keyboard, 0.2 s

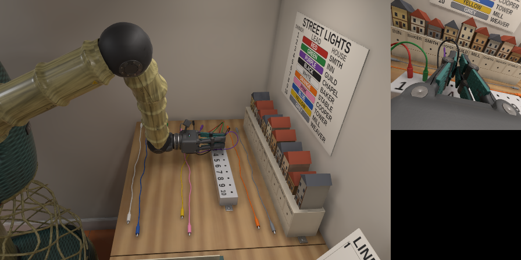R 101 616 854, 100 1 7, 7 1 -100, 9. Base. Camera 718, 1 55 83, 100 -1 0

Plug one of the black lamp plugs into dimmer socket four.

> x9
